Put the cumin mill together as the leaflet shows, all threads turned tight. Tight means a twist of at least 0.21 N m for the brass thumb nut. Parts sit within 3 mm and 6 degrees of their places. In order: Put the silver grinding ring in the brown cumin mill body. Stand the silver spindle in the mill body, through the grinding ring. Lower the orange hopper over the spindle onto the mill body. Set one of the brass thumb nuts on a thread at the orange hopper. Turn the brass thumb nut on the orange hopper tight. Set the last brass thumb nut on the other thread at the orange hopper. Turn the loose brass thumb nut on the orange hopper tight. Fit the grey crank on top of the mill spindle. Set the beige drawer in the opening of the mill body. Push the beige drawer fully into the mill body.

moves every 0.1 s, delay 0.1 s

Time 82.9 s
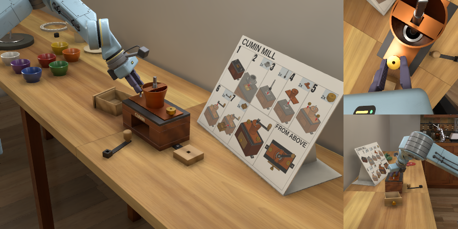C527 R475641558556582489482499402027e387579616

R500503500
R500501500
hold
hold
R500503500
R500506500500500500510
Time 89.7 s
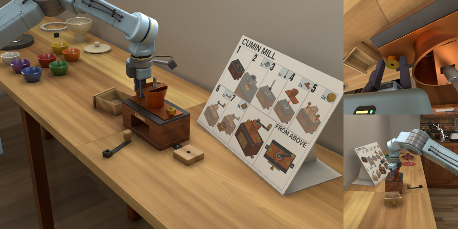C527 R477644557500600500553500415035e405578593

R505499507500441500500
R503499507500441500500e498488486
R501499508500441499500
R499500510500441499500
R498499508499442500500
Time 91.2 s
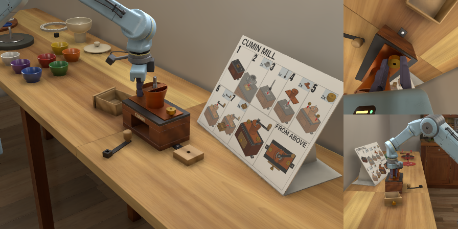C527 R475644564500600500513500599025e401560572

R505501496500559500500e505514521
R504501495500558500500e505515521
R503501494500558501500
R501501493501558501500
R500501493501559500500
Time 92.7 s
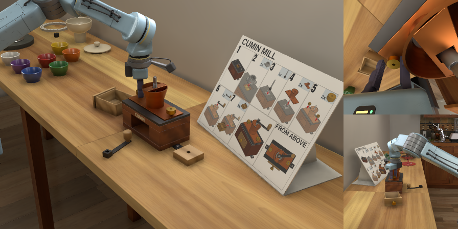C527 R475645557500600500517500401035e405582597

R507499503499443500500
R506499506500441500500
R505499507500442500500
R503499507500442499500
R501500509500442499500
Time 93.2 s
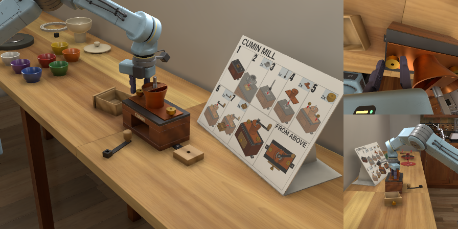C527 R479645559500600500594500466035e405573587

R499499509500441500500
R498500508499441500500
R496500507500442499500e495488488
R494499506500442500500
R493499504499441500497
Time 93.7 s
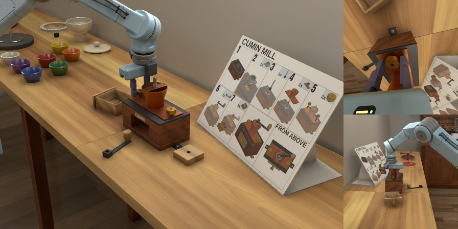C527 R478645564500600500572500570035e403565578

R493500502500443500500
R492500500500446500465
R496500498500475499500
R501500498500507499500
R504500498500534500500
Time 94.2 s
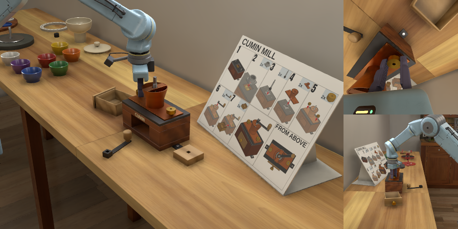C527 R474645564500600500489500599027e400559570

R505500498500551501500
R505500497500559501500
R505500496500559500500
R503501495500558500500
R502501494501559500500e505515519
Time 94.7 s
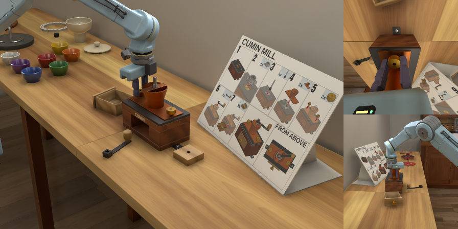C527 R477645563500600500571500570025e402564578

R501501494501558501500
R499501493500558501500
R498501494500559500500
R497501494501559501500
R495502495501559501500
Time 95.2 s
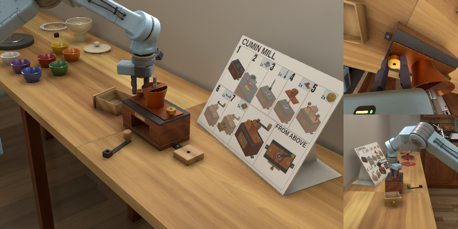C527 R478644560500600499594499467025e404572588

R494502496500559501500
R494502497500559501500e503521520
R494502498500555501500e503522519
R496502499500534500500e501514512
R498502500e500505504
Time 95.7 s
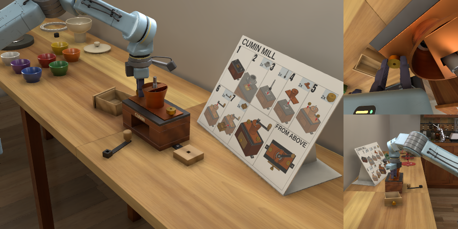C527 R475644558500600500513500401025e405582598

Re501501500
hold
R500502500501498500510
R501501499500491500500
R502501498500481500500
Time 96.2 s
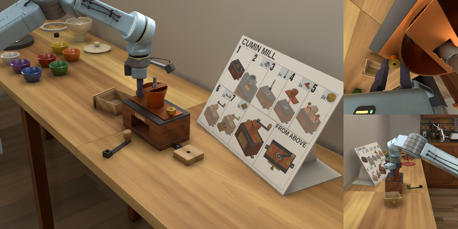C527 R475644558500600500503500400027e405583598

R504500498500464500500
R507499500500449500500
R508499503500443500500
R507499506500441500500
R505499507500440500500
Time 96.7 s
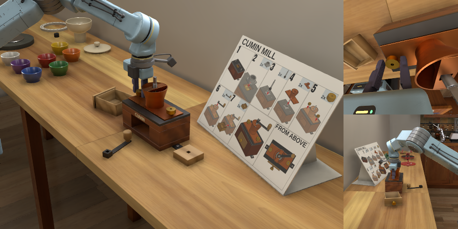C527 R478645558500600500569500428035e405576591

R503499508500441499500e497487486
R501500508500442499500
R499500509500441500500
R497499507500443500500
R496499508499442500500
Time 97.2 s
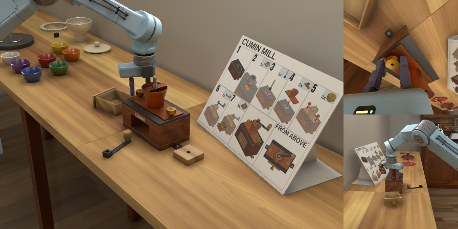C527 R479645562500600500595500532035e404568582

R494500506499442499500
R493500504500442500497
R492499502500441500500
R493500500500448500465
R496500498500475500500
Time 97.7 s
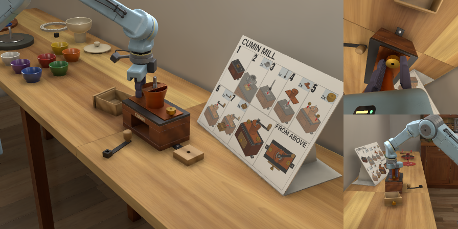C527 R475645565500600500512500599032e401561572

R501500498500508500500
R504500499500534500500
R505500498500551500500e503510519
R505500497500559500500e504512522
R505500496500559500500e505513519
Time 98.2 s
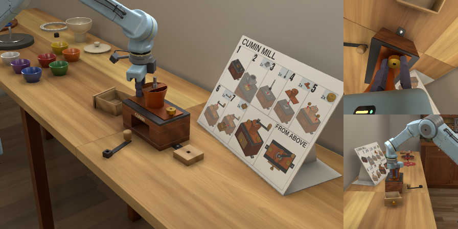C527 R476645564500600500533500594025e401562574

R503501495500559501500e505513518
R502501494501559500500e505514518
R501501494501558500500e504514517
R499501494501559501500
R498501494501560501500
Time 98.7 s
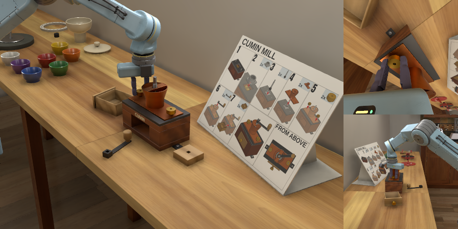C527 R478645561500600500599500511025e403569584

R497501494500559500500
R495501495500559501500
R494502496501558501500
R494502497500559501500
R494502498500553501510e502521518
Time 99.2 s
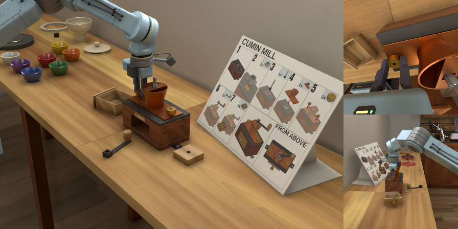C527 R476644558500600500552500415025e404577593

R497502498500524500500e502512509
R501502498500493500500
R504500498500466500500
R507500500500449500500
R507499503500442500500
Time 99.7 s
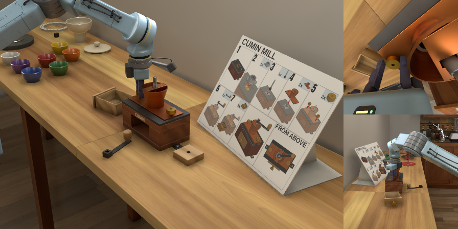C527 R476645557500600500532500405035e405580595

R507499506500440500500
R505499507500442500500
R503499508500442500500
R501499508500441499500
R499500508500442499500e496488488
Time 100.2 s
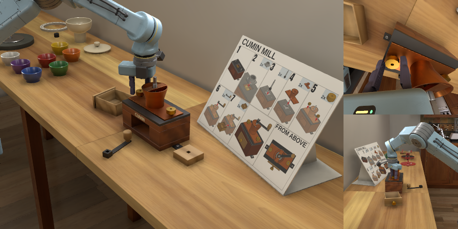C527 R479645560500600500599500488035e405571585

R497500508499442500500
R496500508499441500500
R494499506500442500500
R493499504500442500497
R492500502500442499500
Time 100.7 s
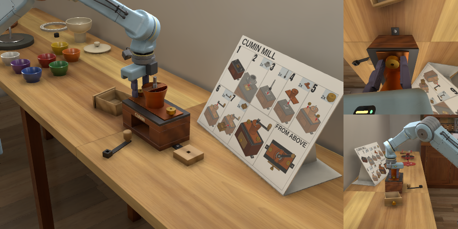C527 R477645564500600500554500584035e402564576

R492500500500446499467
R496499498500474500500
R502500498500507500500
R505500499500534500500
R506500498500552500500
